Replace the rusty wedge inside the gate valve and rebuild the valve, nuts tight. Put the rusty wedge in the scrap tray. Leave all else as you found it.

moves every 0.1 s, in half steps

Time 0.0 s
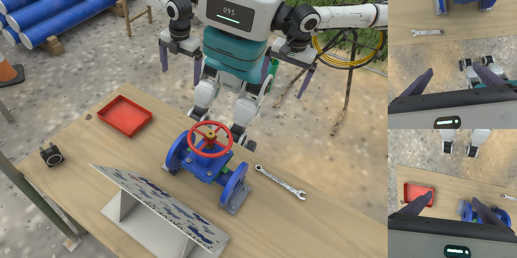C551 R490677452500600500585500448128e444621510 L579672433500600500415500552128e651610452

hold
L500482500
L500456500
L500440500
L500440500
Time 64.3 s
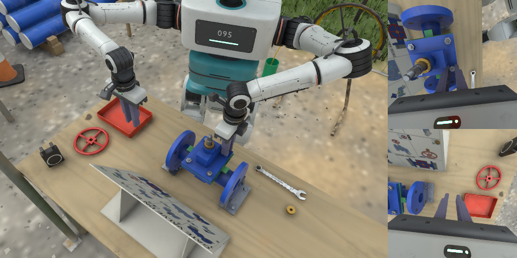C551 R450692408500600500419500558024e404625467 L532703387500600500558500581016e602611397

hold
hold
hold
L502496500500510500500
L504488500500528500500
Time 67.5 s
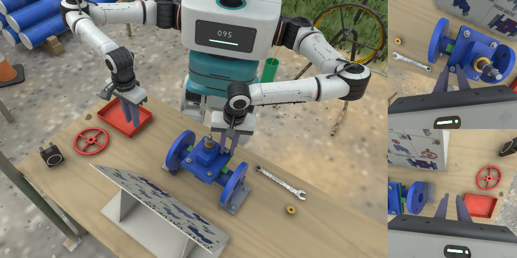C551 R450692408500600500419500558024e404625467 L532703387500600500400500510023e607627393

hold
hold
hold
L500500500500476500500e494492500
L500500500500432500500
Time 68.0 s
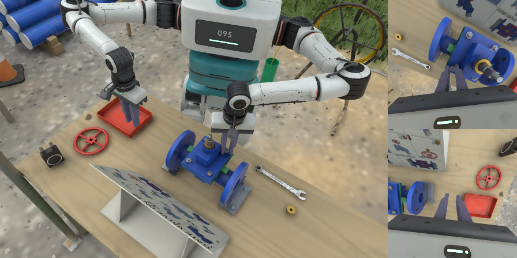C551 R450692408500600500419500558024e404625467 L532703387500600500400500495016e606626393

L500500500500400500500
L500500500500390500500
L500500500500390500500e496488502
L500500500500390500500
L500500500500390500500
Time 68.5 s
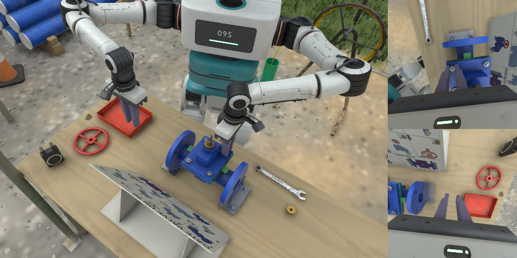C551 R450692408500600500419500558024e404625467 L532703387500600500453500412016e606623394

L500500500500390500500e498488502
L500500500500388500500
L500500500500388500500
L500500500500390500500e498488502
L500500500500390500500
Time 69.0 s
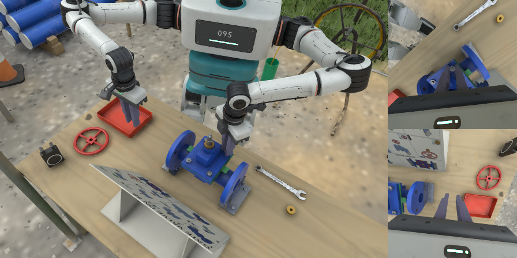C551 R450692408500600500419500558024e404625467 L532703387500600500553500415016e605620394

L500500500500390500500
L500500500500390500500e496482504
L500500500500390500500
L500500500500390500500
L500500500500390500500
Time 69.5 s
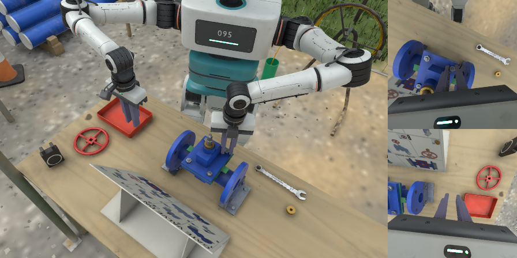C551 R450692408500600500419500558024e404625467 L532703387500600500600500492016e604617395

L500500502500390500500e496480506
L500500500500388500500
L500500500500390500500
L500500500500414500500
L500500500500458500500
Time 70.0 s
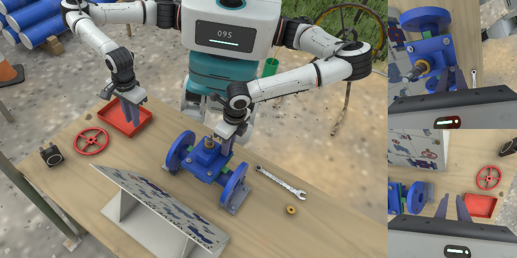C551 R450692408500600500419500558024e404625467 L532703387500600500559500580016e603612396

L500498500
L500496500
L500494500
hold
hold
hold
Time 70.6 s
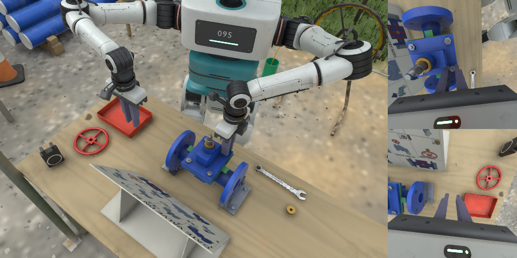C551 R450692408500600500419500558024e404625467 L532702387500600500559500581016e603612397

R534500499500514500500 L514480500
R568502499500530500500 L532460497
R594502498500542500500 L564458485
R606502498500548500500e543478433 L582468471
R608504496500550498500e553474431 L593486454
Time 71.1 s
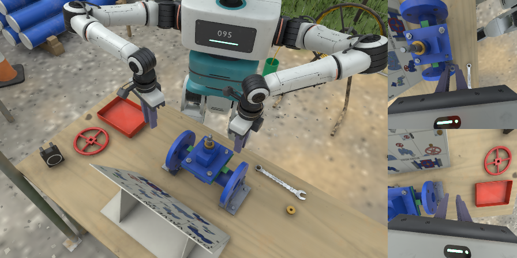C551 R465693408500600500435500576024e411622455 L541695385500600500559500581016e615609401

R608504496500550498500 L595506442
R608504496500550500500 L583546447
R610504496500550500500 L567584457e534540503
R608504496500550498500 L559602461e522544498
R604504496500548498500 L557602461e520546498
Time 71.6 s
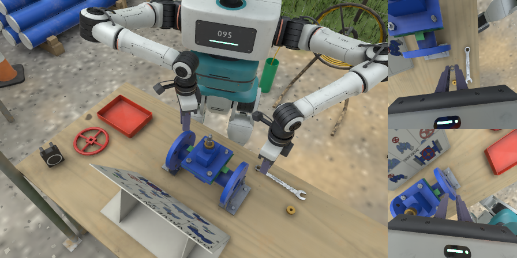C551 R498694406499600500481500598024e430617436 L565709370500600501559499581016e629619403

R588512489500540498500 L559600461e518548498
R570520479500530498500 L557600463e514550498
R542524471500516498500 L542594473e508556496
R520524470 L524584484e500554494
R506516480 L510564492e498538496
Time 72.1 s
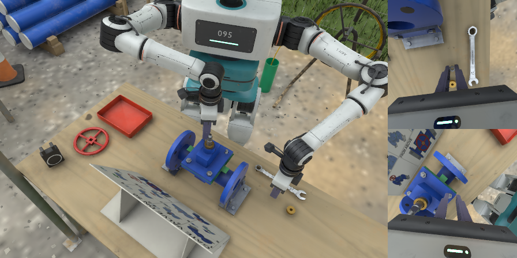C551 R514699401500600501504499600024e446618427 L578736362500600501559499581016e631633402

R502506494498500500500 L502544498
L498520500
hold
L500500500
hold
hold
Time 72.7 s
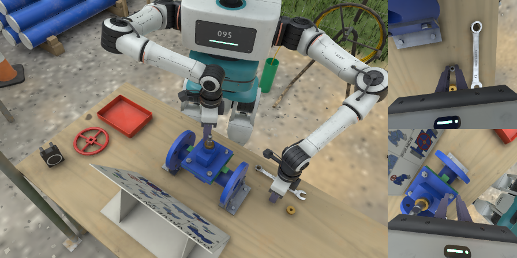C551 R515700400500600500504500600024e446619427 L578742362500600500559500581016e630637401

R500500498500464500500 L500500500500500500516
R500500496500426500500
R500500498500414500500
R500500500500414500500
R500500500500414500500
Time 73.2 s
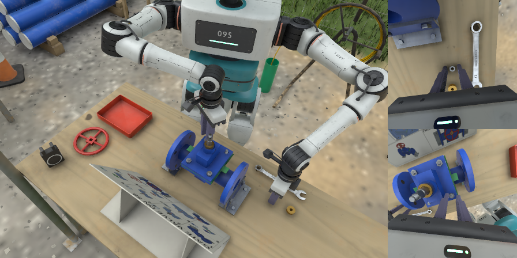C551 R515700400500600500454500589024e445621427 L578742362500600500559500581032e630637401

R500502500500418500500
R500508500500450500500
R500516500500482500500
R502520498
R502518498
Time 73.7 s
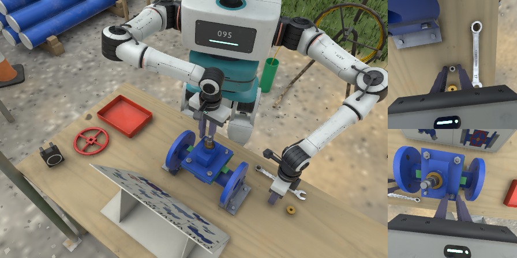C551 R515703399500600500418500558024e445625426 L578742362500600500559500581032e630637401

R500510498
R500504500500502500476
hold
hold
hold
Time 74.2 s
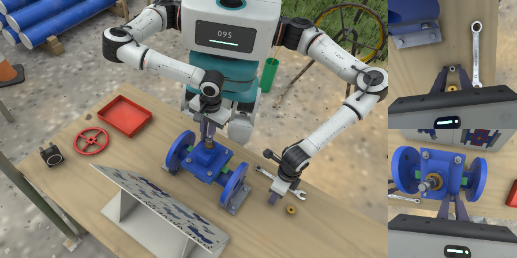C551 R515704399500600500419500558016e445625426 L578742362500600500559500581032e630637401

R498500500500492500500 L500494500500502500500
R498500500500450500500 L500468502500512500500
R498500498500406500500 L500440502500526500491
R500500498500386500500 L504434506500560500500
R500498498500382500500 L506442510500594500500
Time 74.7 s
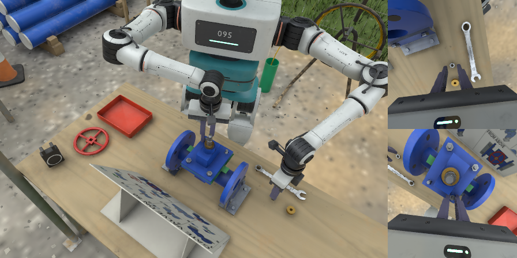C551 R515704399500600500400500504016e445627426 L579731363500600500577500564023e634632404

R500498498500382500500e500504500 L506452510500608500500e516480512
R500498498500382500500 L506462510502610500500e514482512
R500500498500382500500 L506468512502610500500e514488512
R500500498500382500500 L506470510500610500500e514490512
R500500498500382500500 L506470510500610500500
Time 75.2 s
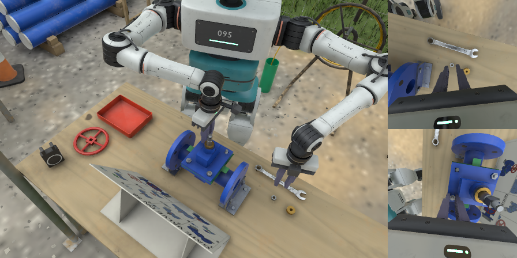C551 R515704399500600500453500412016e445629425 L580720366500600500594500467023e638628407

R500500498500382500500 L506468510500610498500
R500500500500382500500 L506470510500610500500
R500500500500382500500 L506470510500610500500
R500498500500382500500 L508470510500610500500e510488512
R500498500500382500500 L506468510500610500500
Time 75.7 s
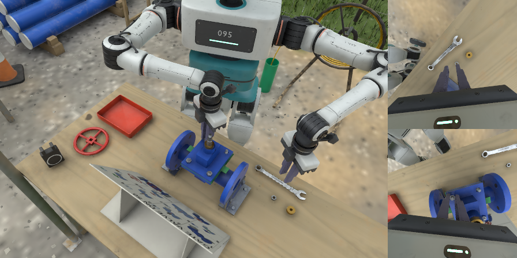C551 R515704399500600500559500419016e445632425 L582712368500600499519499402023e642627411

R500498500500380500500 L506468512502610500500
R500498500500380500500 L506470510502610498500
R500498500500382500500e498500500 L506470510500610498500e508492510
R500498500500382500500 L506468512500610500500e510490512
R500498500500382500500 L506468512500610500500e508494510
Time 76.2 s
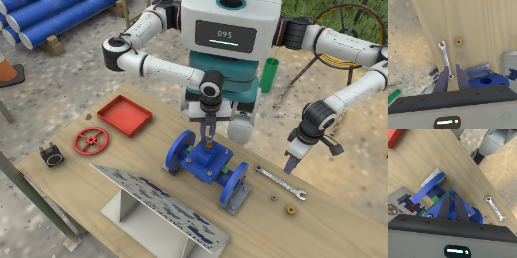C551 R515704399500600500598500518016e445633425 L584703371500600500425500434023e645625414

R500498500500390500500 L506470510500612500500e508496510
R500500500500432500500 L506470510500612500500
R500500500500476500500 L506468510502610500500
L506468510502610498500
L506472510500602498500e506494508
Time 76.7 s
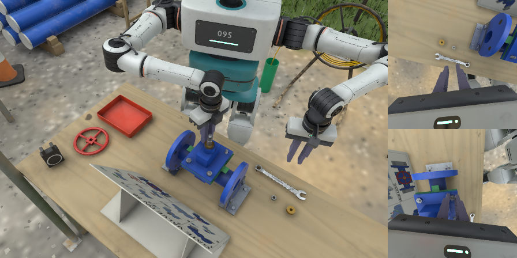C551 R515704399500600500576500565016e445634425 L586694374500600500405500532023e648625417

L502484506500564500500e504492506
L500494502500522500500
hold
hold
R498500500500500500510 L500500500500500500500
R498500500500500500507
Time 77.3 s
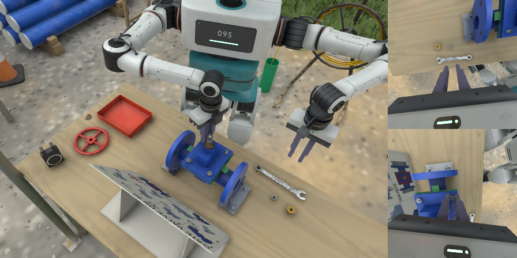C551 R515704399500600500576500565016e445633425 L586692375500600500418500558023e648624418

hold
hold
hold
hold
R502496502500510500500
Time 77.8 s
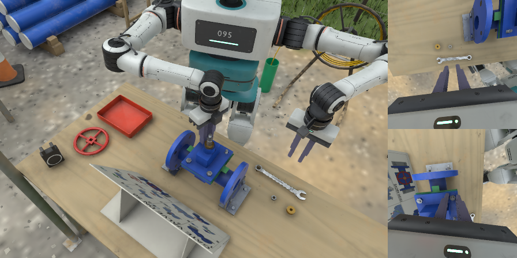C551 R515704399500600500577500564023e444633425 L586692375500600500418500558023e648624418

R500490504500530500500
R498488504500558500500
R498494502500590500500
R500500500500612500500
R500500500500618500500
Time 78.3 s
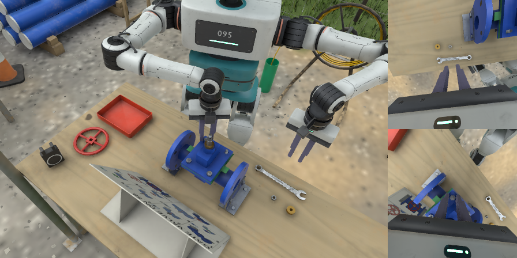C551 R514702400500600500600500494023e444632425 L586692375500600500418500558023e648624418

R500500500500618500500e498486502
R500500500500618500500
R502500500500618498500
R500500500500618498500
R500500500500618500500
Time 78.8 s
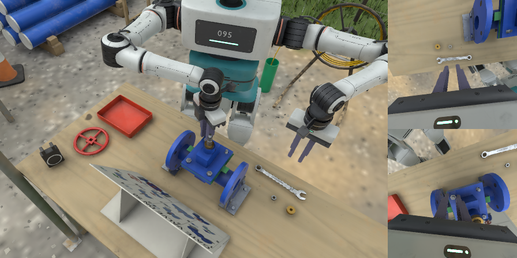C551 R514702400500600500539500408023e444630426 L586692375500600500418500558023e648624418

R500500500500618500500
R500500498500618500500
R500500500500618500500
R500500500500618500500e500486502
R500500500500618500500
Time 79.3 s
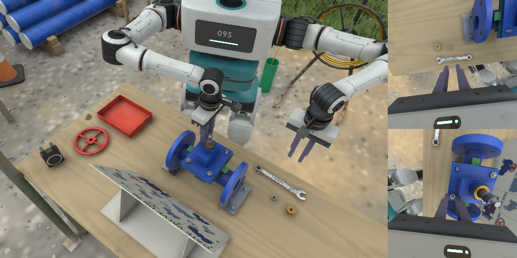C551 R514702399500600500434500425023e444627426 L586692375500600500418500558023e648624418

R500500500500618500500
R500500500500618500500
R500500500500618500500
R500500500500618500500
R500500500500618500500e504480502
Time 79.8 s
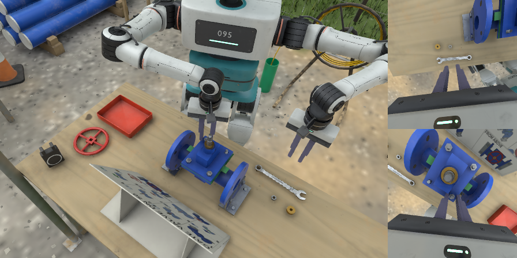C551 R514702399500600500404500527023e445625426 L586692375500600500418500558023e648624418

R502500500500618500500
R500500500500618500500
R500500500500618500500
R500502500500600500500
R502508496500568500500
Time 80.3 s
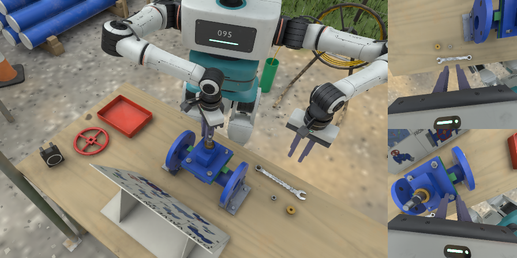C551 R515702399500600500472500596023e446620426 L586692375500600500418500558023e648623418

R502510496500536500500
R500506498500514500500
R500502500500502500477
R500500500
hold
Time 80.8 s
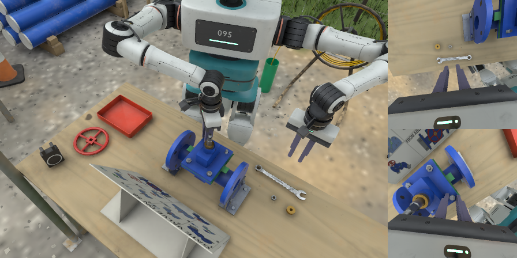C551 R515704399500600500482500598023e446621426 L586692375500600500418500558023e648623418

hold
R500500500500500500500
hold
R500500500500474500500
R500500500500426500500
R500500500500394500500
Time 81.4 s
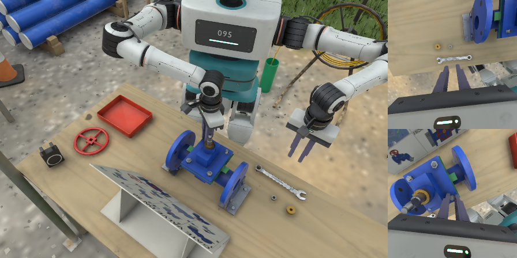C551 R515704399500600500467500594016e446622426 L586692375500600500418500558023e648623418

R500500500500384500500
R500500500500382500500
R500500500500382500500
R500500500500382500500
R500500500500382500500e498506500
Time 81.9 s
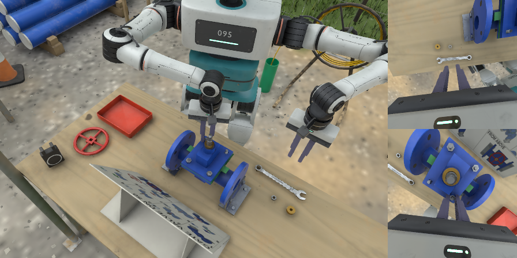C551 R515704399500600500401500513016e445626426 L586692375500600500418500558023e648623418

R500500500500380500500
R500500500500380500500
R500500500500382500500
R500500500500382500500
R500500500500382500500
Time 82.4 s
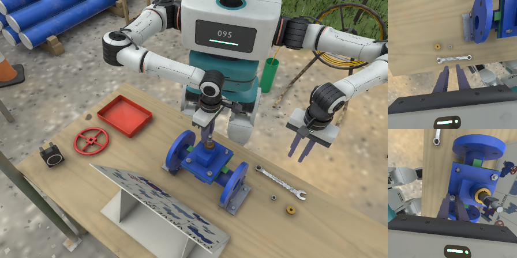C551 R515704399500600500455500411016e445628425 L586692375500600500418500558023e648624418

R500500500500382500500
R500500500500382500500
R500500500500382500500e500500500
R500500500500382500500
R500500500500382500500
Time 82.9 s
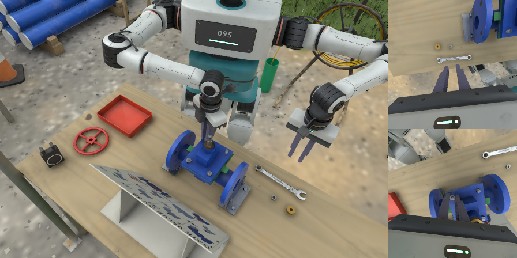C551 R515703399500600500561500420016e445630425 L586692375500600500418500558023e648624418

R500500500500382500500
R500500500500380500500
R500500500500380500500
R500500500500382500500
R500500500500382500500
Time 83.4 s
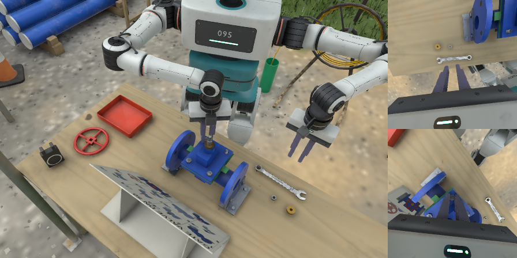C551 R515703399500600500598500520016e444633425 L586692375500600500418500558023e648624418

R500500500500382500500
R500500500500408500500
R500500500500456500500
hold
hold
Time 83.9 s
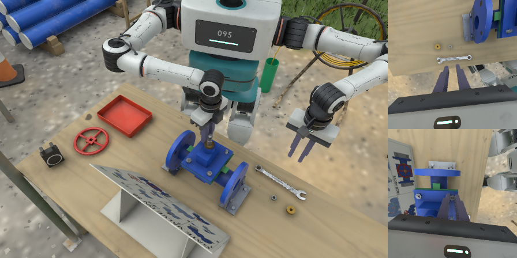C551 R515703399500600500566500575016e444634425 L586692375500600500418500558023e648624418

R500500500500500500510
R500500500500500500507
hold
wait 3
R500498500500504500500
R498494502500520500500
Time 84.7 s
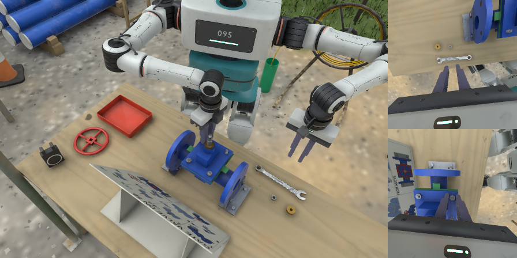C551 R515703399500600500567500574023e444634425 L586692375500600500418500558023e648624418

R498488504500542500500
R498492502500574500500e498486502
R500498500500602500500e498486502
R500500500500616500500
R500498500500618500500
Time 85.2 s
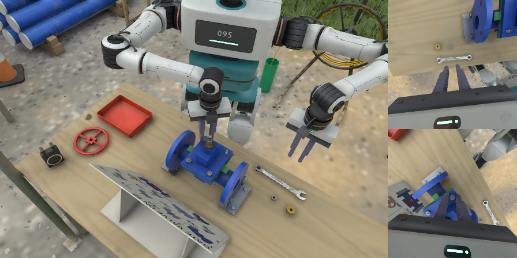C551 R514702399500600500600500508023e444631425 L586692375500600500418500558023e648624418

R500500500500618500500
R502500500500618498500
R500500500500618498500
R498500500502618500500e500484502
R500500500502618500500
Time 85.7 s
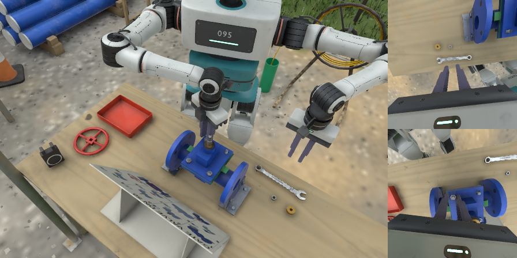C551 R514702399500600500551500414023e444629426 L586692375500600500418500558023e648624418

R502500500500618500500
R500500500500618500500
R500500500500618500500
R500500500500618500500
R500500500500618500500
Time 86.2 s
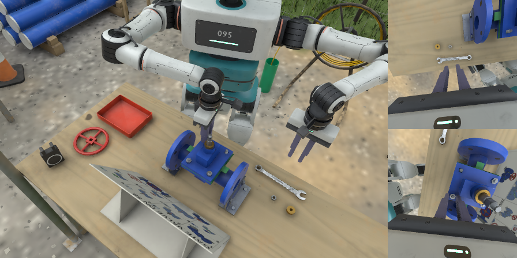C551 R515702399500600500445500416023e445626426 L586692375500600500418500558023e648624418

R500500500500618500500
R500500500500618500500
R500500500500618500500e504482502
R500500500500618500500
R500500500500618500500
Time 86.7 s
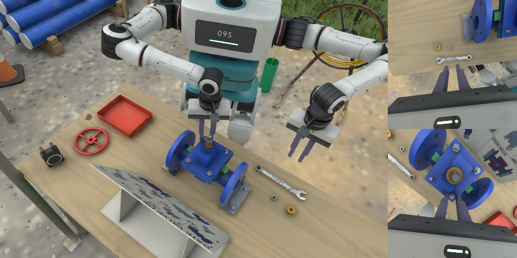C551 R514702399500600500401500513023e445622426 L586692375500600500418500558023e648624418

R500500500500618500500
R500500500502618500500
R500500500500612500500
R502506498500584500500
R502514498500552500500
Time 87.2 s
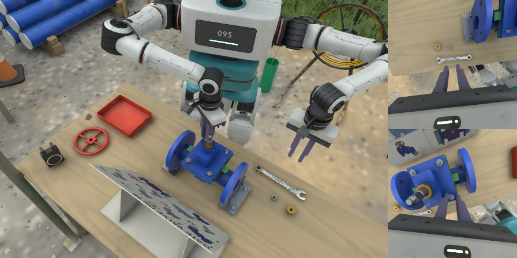C551 R515702399500600500453501588023e446620427 L586692375500600500418500558023e648624418

R500510498500524500500
R500502498500506500477
hold
R500500500
R500500500500500500500
